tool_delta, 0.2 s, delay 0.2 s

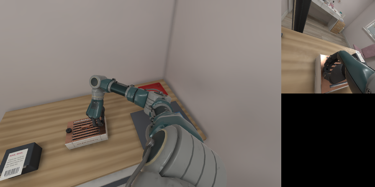R -216 609 408, 1 100 0, -22 0 -98, 18, tips 14 30 124, 25 62 126, 6 63 125, -10 43 56, -22 42 51. Base. Head -64 44. Camera 694, 0 69 72, 100 0 0

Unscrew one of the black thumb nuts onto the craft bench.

R500499496500500500485t502513496i497492498m500495498r500500500l500500500 B500500500
